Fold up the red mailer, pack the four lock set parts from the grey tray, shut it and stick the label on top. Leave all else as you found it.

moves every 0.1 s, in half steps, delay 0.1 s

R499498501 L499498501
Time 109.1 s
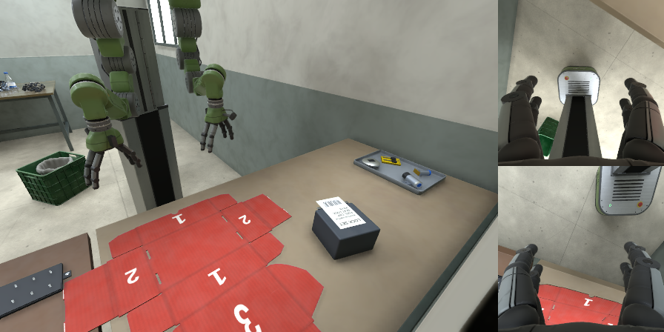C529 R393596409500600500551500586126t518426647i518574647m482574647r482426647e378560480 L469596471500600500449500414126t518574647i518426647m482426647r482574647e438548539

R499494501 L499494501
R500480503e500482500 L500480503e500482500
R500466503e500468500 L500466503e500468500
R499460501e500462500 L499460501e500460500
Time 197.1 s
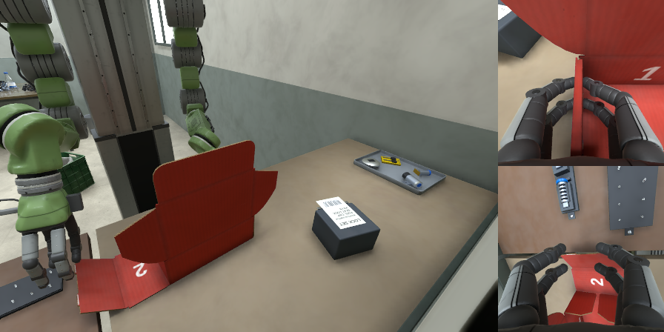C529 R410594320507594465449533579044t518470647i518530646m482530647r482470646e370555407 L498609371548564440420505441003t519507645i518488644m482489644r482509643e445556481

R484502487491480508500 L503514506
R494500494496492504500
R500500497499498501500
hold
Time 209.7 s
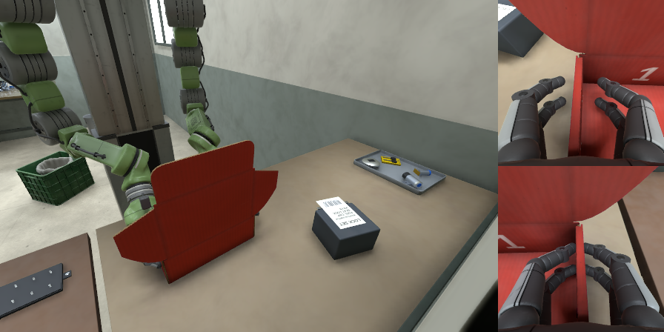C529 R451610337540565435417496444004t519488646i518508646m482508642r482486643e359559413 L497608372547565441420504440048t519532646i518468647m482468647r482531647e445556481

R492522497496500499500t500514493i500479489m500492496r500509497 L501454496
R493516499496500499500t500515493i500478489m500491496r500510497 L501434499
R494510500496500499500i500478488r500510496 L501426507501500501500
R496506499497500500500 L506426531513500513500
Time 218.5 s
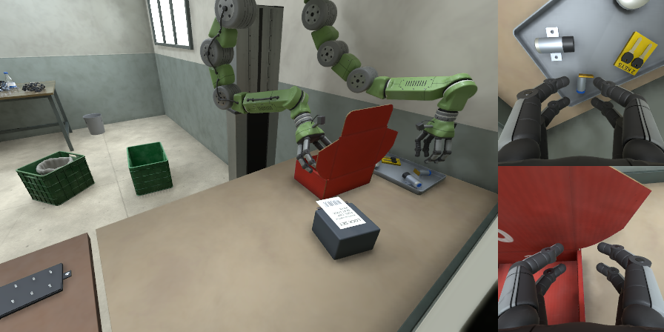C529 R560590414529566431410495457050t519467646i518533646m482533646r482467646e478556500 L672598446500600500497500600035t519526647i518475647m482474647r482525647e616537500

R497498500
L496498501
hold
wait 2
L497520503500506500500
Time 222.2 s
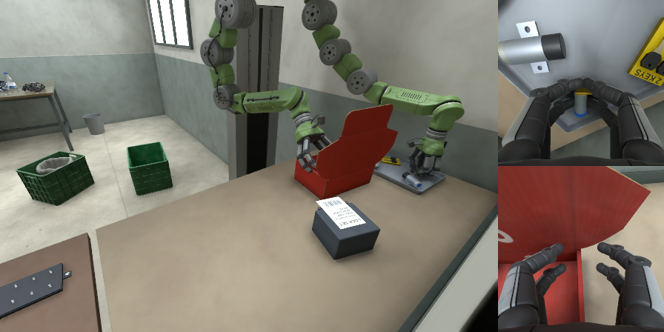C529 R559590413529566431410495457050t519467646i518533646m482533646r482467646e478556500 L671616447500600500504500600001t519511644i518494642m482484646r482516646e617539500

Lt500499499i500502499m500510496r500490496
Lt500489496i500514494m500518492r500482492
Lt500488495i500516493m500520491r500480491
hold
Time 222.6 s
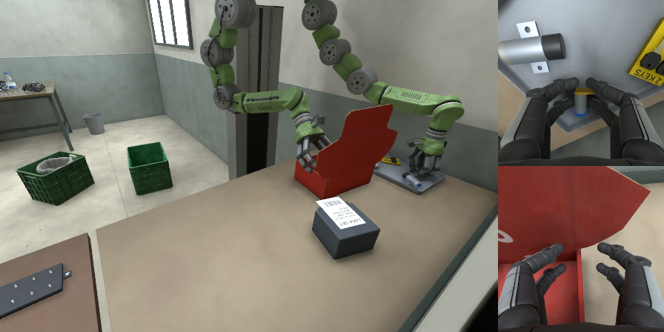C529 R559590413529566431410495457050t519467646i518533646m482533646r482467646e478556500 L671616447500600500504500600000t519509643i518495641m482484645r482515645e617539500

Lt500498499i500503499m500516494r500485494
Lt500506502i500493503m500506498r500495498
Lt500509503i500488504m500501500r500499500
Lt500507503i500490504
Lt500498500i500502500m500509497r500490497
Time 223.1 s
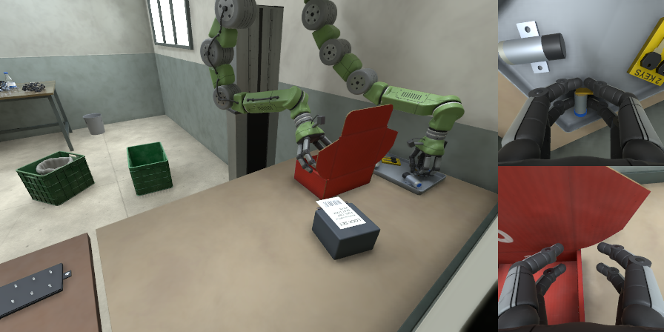C529 R559590413529566431410495457050t519467646i518533646m482533646r482467646e478556500 L671616447500600500504500600006t519513644i518491643m482484645r482516645e617539500

Lt500489496i500514494m500518493r500482493
Lt500488495i500517492m500520491r500480491
Li500511494
Lt500498499i500503499m500516494r500484494
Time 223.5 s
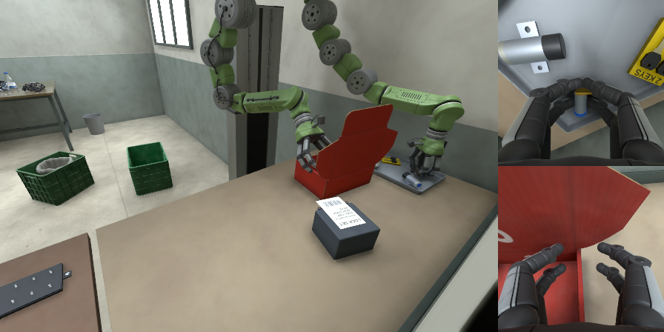C529 R559590413529566431410495457050t519467646i518533646m482533646r482467646e478556500 L671616447500600500504500600000t519508643i518496641m482485645r482515645e617539500

Lt500506502i500493503m500505498r500495498
Lt500509503i500488504m500501500r500499500
Li500490503
Lt500498499i500502499m500510496r500490496
Lt500489496i500514494m500518492r500482492
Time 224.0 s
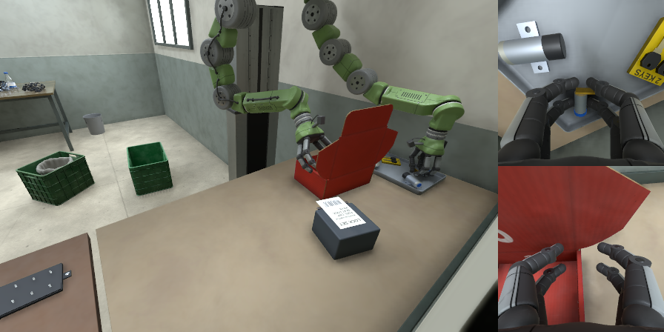C529 R559590413529566431410495457050t519467646i518533646m482533646r482467646e478556500 L671616447500600500504500600014t519516645i518487644m482483646r482516646e617539500

Lt500488495i500516493m500520491r500480491
hold
Lt500498499i500503499m500516494r500485494
Lt500506502i500493503m500506498r500495498
Lt500509503i500488504m500501500r500499500
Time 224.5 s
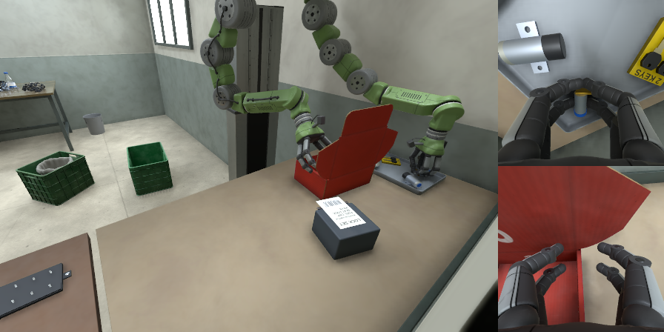C529 R559590413529566431410495457050t519467646i518533646m482533646r482467646e478556500 L671616447500600500504500600000t519509643i518496641m482484645r482515645e617539500

Li500490504
Lt500498500i500502500m500509497r500490497
Lt500489496i500514494m500518492r500482492
Lt500488495i500517492m500520491r500480491
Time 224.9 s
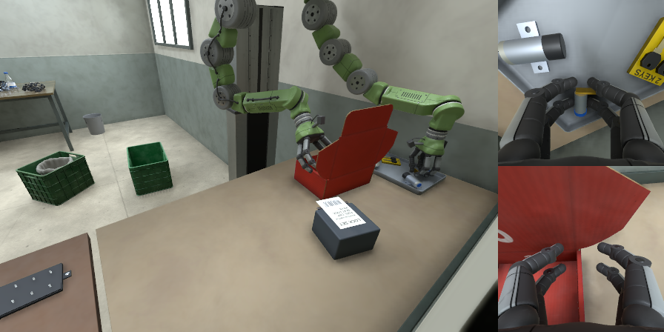C529 R559590413529566431410495457050t519467646i518533646m482533646r482467646e478556500 L671616447500600500504500600013t519516645i518487645m482484646r482516646e617539500

Li500511494
Lt500498499i500503499m500516494r500485494
Lt500506502i500493503m500506498r500495498
R496498504501500501500 L499494501t500509503i500488504m500501500r500499500
R483486517510498501500 L497474503i500490504
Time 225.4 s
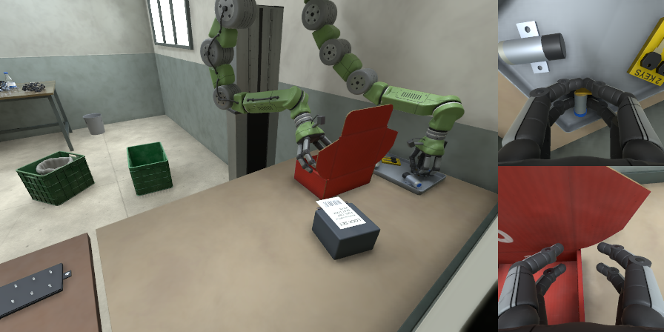C529 R559590413529566431410495457050t519467646i518533646m482533646r482467646e478556500 L671616447500600500504500600000t519510643i518495642m482484645r482515645e617539500

R469472531518500501500 L493450504t500498500i500502500m500510497r500490497
R455458537528504500500 L476432513500506500500t500489496i500514494m500518492r500481492
R449450531534512494500 L450430524500516500500t500486495i500518492m500520491r500480491
R453446513538538479500 L419434538500526500500t500489496i500515494m500515494r500485494
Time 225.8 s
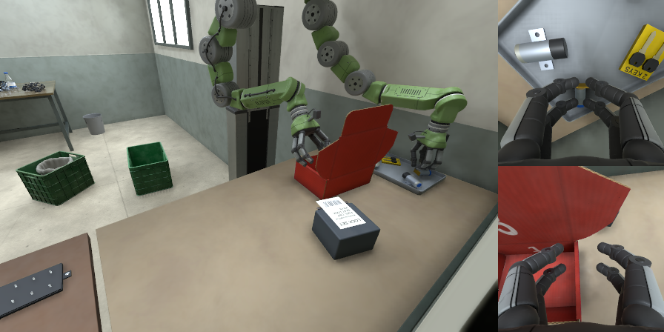C529 R554585418528574439410499457050t519467646i518533646m482533646r482467646e476553502 L669607447500600499505501600003t519511644i518492643m482492643r482508643e614541502

R460446494543566466500 L395442551503534500500t500506503i500492504m500493504r500507504
R465444479544582462500 L381448556503538500500t500505503i500494504m500495503r500505503
R465442470543588461500 L377454555501540501500t500506503i500489505m500492504r500509504
R465442467541590465500 L370462545503540503500r500506502
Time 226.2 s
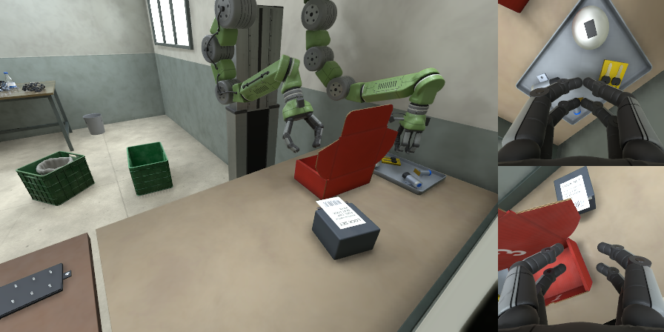C529 R544573418523586454405530507050t519467646i518533646m482533646r482467646e484550498 L647593458501600499531501595005t519512645i518491645m482490645r482509645e595550517

R463442469538590468500 L367470531503542503500t500501501i500496502r500503502
R466446472535586473500 L366482498503542503500i500499500
R472454474530576479500 L369494467503540503500
R480466480521556485500 L379504440503538503500
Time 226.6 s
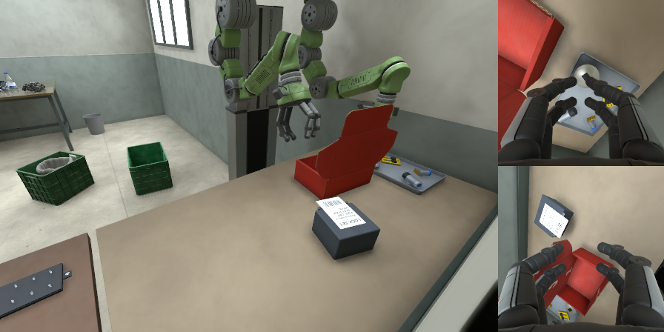C529 R538563412518591464433538563050t519467646i518533646m482533646r482467646e491547489 L623588462501600499554500584012t519514647i518486647m482486647r482514647e584550525

R487478487513536490500 L389508425501538501500
R493490496506516497500 L393508418501538501500
L397508416499538501500
R499498504500500500500 L401506421499536501500
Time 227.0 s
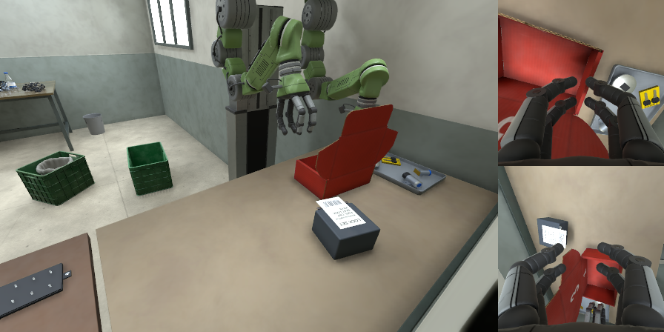C529 R535558409516594469458534584050t519467646i518533646m482533646r482467646e494543483 L599589447501600501575499567012t519514647i518486647m482486647r482514647e580550518

L410506429499532501500
L431504445499524501500
L453504462499516501500
L476502482
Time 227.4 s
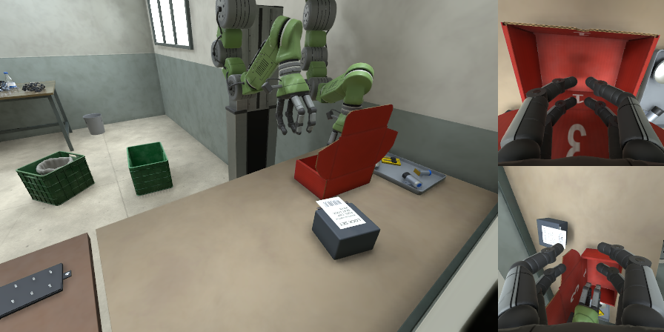C529 R535558409516594469458534584050t519467646i518533646m482533646r482467646e494543483 L580590431501600501588499548012t519514647i518486647m482486647r482514647e576548505

L492500497499504501500
hold
R501498504
hold
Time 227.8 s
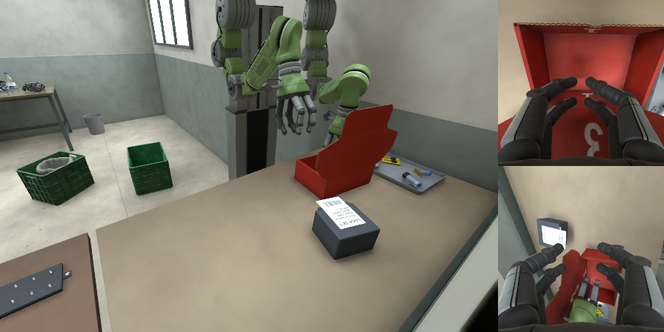C529 R535558409516594470458534584050t519467646i518533646m482533646r482467646e494543483 L578591430500600500589500545012t519514647i518486647m482486647r482514647e575548504

hold
R500500503 L501498501
L503498500
Le500480506
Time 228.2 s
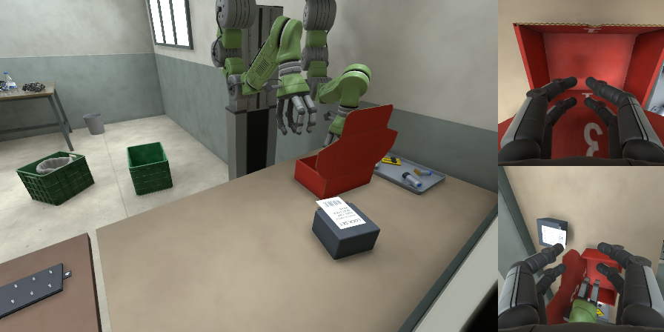C529 R535558409516594469458534584050t519467646i518533646m482533646r482467646e494543484 L579591430500600500589500545012t519514647i518486647m482486647r482514647e575548504

Re501502499 Le500482506
hold
hold
R500500503 L520498517500492500500t500505500i500495500m500495500r500505500
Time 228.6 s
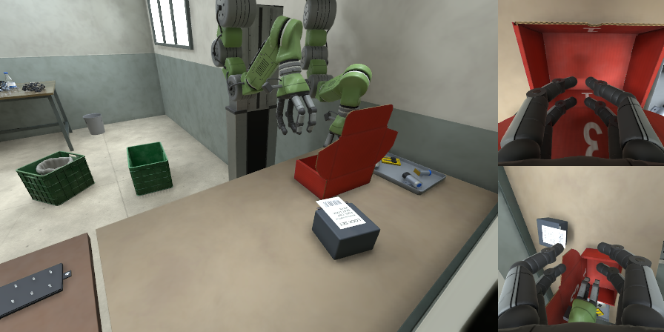C529 R535558409516594469458534584050t519467646i518533646m482533646r482467646e494543483 L579591430500600500589500545012t519514647i518486647m482486647r482514647e575546505

L542496534500484500500t500511500i500489500m500490500r500511500
L571494557500476500500t500511500i500488500m500489500r500512500
L590492574500470500500
L603492584500464500500t500503500i500496500
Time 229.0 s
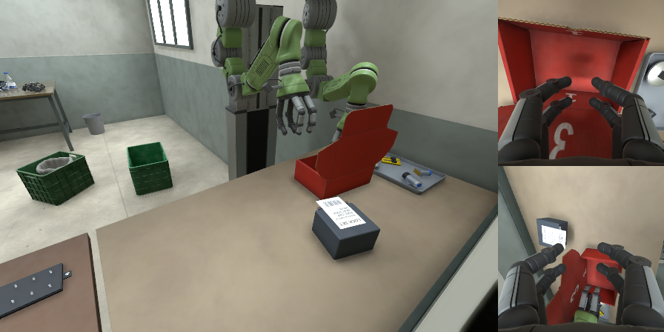C529 R535558409516594470458534584050t519467646i518533646m482533646r482467646e494543483 L592590440500600500581500559034t519525647i518475647m482476647r482524647e579548513

L607494588500462500500
L610494588501462499500
L611494584501462499500
L617498567501460499500
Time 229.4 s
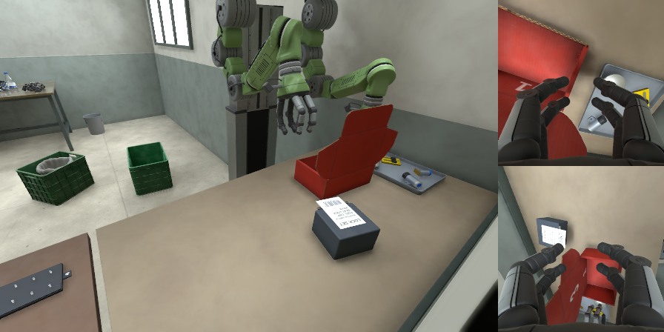C529 R535558410516594469458534584050t519467646i518533646m482533646r482467646e494543483 L615588458499600499562501578036t519526647i518474647m482474647r482526647e583549524

L626504547501458499500
L633512517501460499500
L636518492501460499500
L630524464501460499500
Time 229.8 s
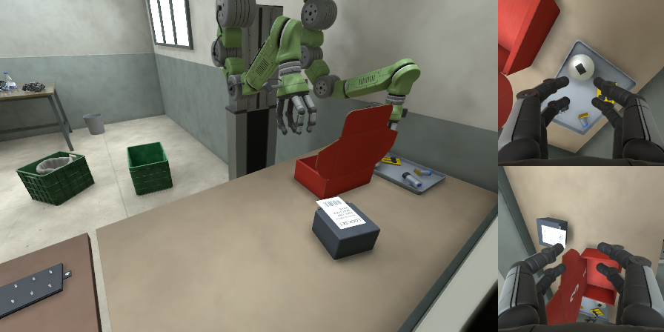C529 R535558410516594469458534584050t519467646i518533646m482533646r482467646e494543483 L638590463499600499540501592036t519526647i518474647m482474647r482526647e589549522

L622526444501460499500
L608526435500464497500
L595522439499468496500
L569516454497476497500
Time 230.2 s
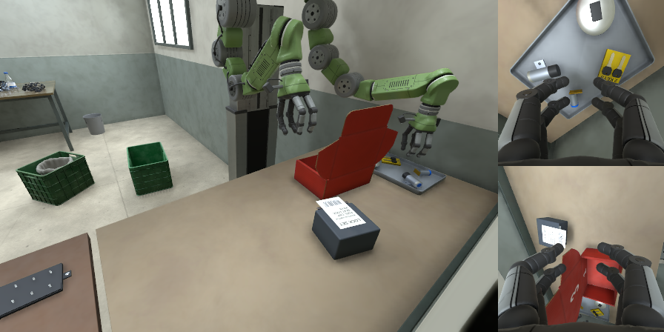C529 R535558409516594469458534584050t519467646i518533646m482533646r482467646e494543483 L665597451499600501511499599036t519526647i518474647m482474647r482526647e611541505

L544508470497484497500
L520502486497492497500
hold
hold
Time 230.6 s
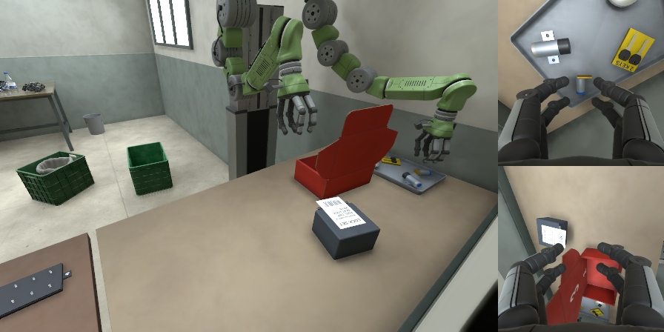C529 R535558410516594469458534584050t519467646i518533646m482533646r482467646e494543484 L671598447499600500504500600036t519526647i518474647m482474647r482526647e616537501

hold
hold
hold
hold
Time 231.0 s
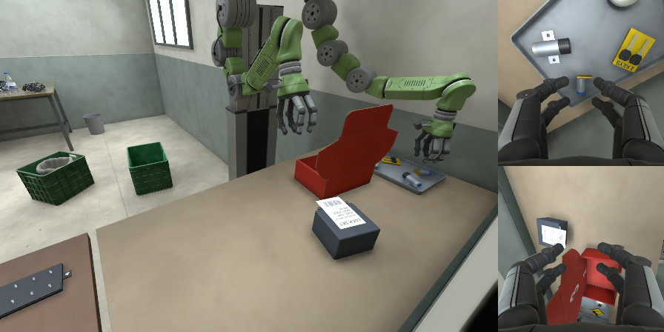C529 R535558410516594469458534584050t519467646i518533646m482533646r482467646e494543484 L671598447500600500504500600036t519526647i518474647m482474647r482526647e616537501

L497498500
hold
hold
hold
L499520501500498500500
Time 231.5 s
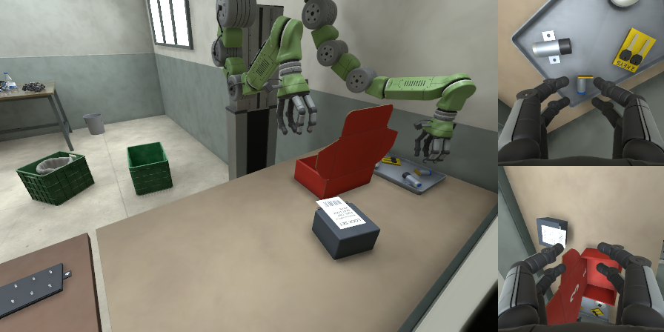C529 R535558410516594469458534584050t519467646i518533646m482533646r482467646e494543484 L671598446500600500504500600036t519526647i518474647m482474647r482526647e616537501

L500540500
L500548500500498500500
L500544500
L499540501
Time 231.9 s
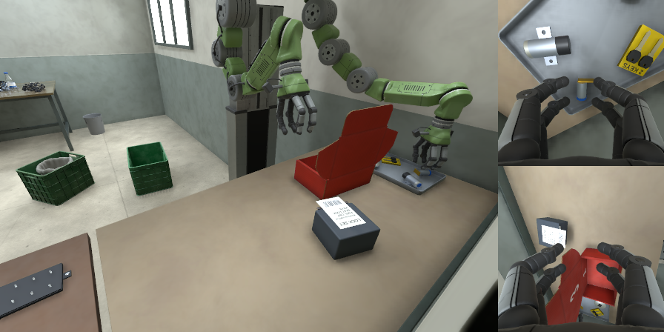C529 R535558410516594469458534584050t519467646i518533646m482533646r482467646e494543484 L671606446500600500503500600036t519526647i518474647m482474647r482526647e616538500

L499536501
L499530501
L497528503
L499516501
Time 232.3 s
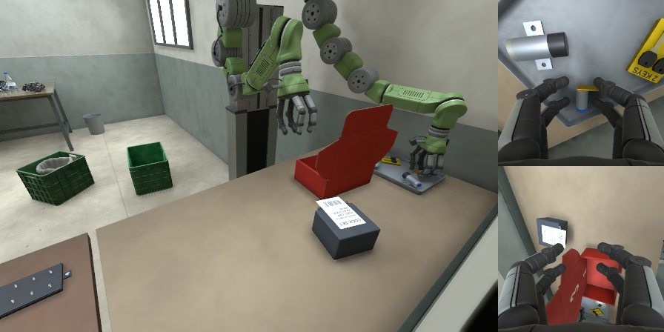C529 R535558410516594469458534584050t519467646i518533646m482533646r482467646e494543484 L671614446500600500502500600036t519526647i518474647m482474647r482526647e617538500

hold
hold
Lt500497500i500503500m500503500r500496500
Lt500491500i500508500m500509500r500491500
Lt500488500i500512500m500512500r500487500
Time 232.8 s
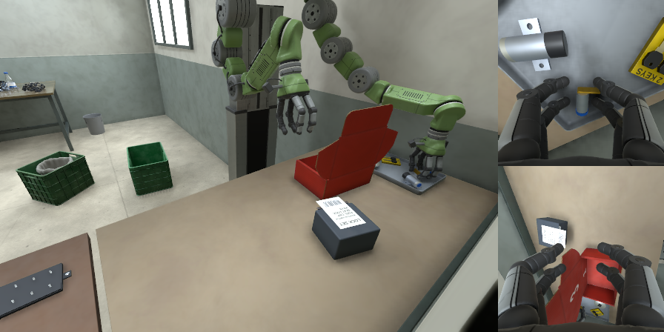C529 R535558410516594469458534584050t519467646i518533646m482533646r482467646e494543484 L672615446500600500502500600033t519524647i518475647m482475647r482525647e617537499

Lt500497499i500504499m500504499r500496499
Lt500493497i500511496m500511496r500489496
Lt500487495i500519493m500519492r500481492
Lt500483494i500522491m500524490r500476490
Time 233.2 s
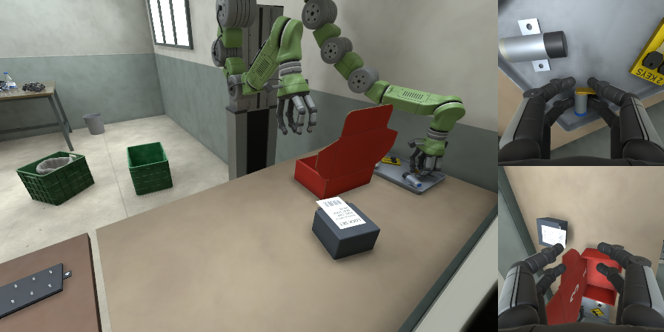C529 R535558410516594469458534584050t519467646i518533646m482533646r482467646e494543484 L671616446500600500503500600012t519514645i518486645m482484646r482516646e617537499

hold
Lt500496498i500506497m500518493r500481493
Lt500504501i500496501m500508497r500491497
Lt500507502i500492503m500504499r500496499
hold
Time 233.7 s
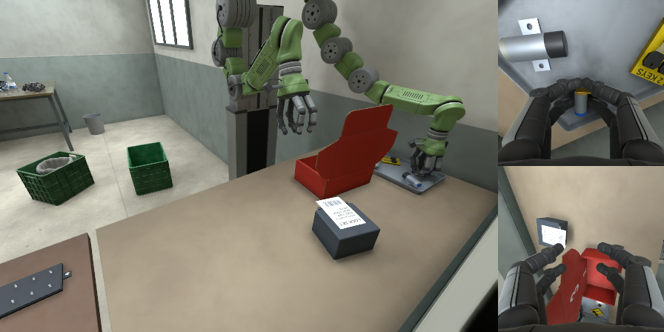C529 R535558410516594469458534584050t519467646i518533646m482533646r482467646e494543484 L672616446500600500503500600000t519509644i518494642m482484646r482516646e617537499

Lt500498499i500502499m500513495r500488495
Lt500490496i500514494m500521491r500479491
Lt500488495i500517493m500523490r500477490
Li500512495
